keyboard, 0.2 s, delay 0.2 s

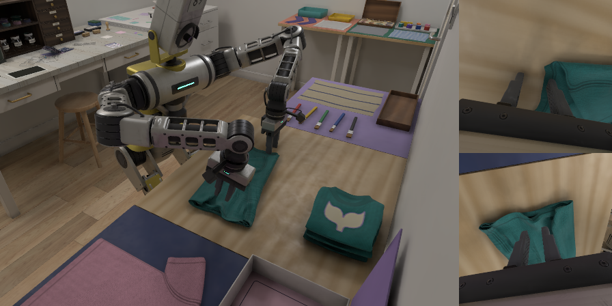R -12 587 679, -19 96 19, -87 -25 43, 22. L 155 645 996, -3 100 -4, -51 -5 -86, 40. Base. Camera 660, 0 56 83, 100 -1 0

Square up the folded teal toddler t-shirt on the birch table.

R> d10 w3 k1 q2 l2 z10
